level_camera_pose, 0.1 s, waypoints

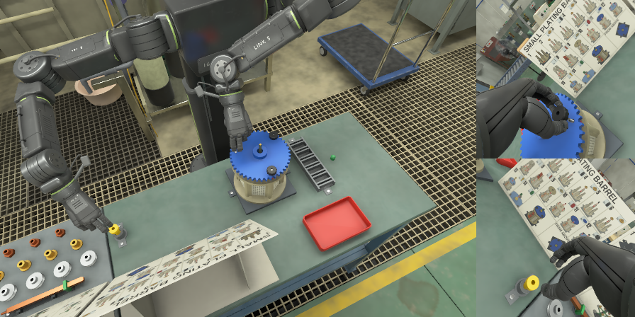R -408 699 290, 0 100 0, 69 -1 -73, 37, tips 13 14 104, 20 63 105, 5 64 105, -8 34 55, -18 32 50. L -42 611 472, 0 100 0, -24 0 97, 20, tips 13 -22 104, 20 -55 105, 6 -54 105, -8 -36 47, -18 -35 42. Base. Camera 824, -5 82 57, 100 6 0
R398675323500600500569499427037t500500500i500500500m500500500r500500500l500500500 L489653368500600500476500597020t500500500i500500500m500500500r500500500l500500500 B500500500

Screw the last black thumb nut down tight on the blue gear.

Rt499499500i501499500r500500499 L490655368500600500477500597006t501490497i499507498m500505498r500501501
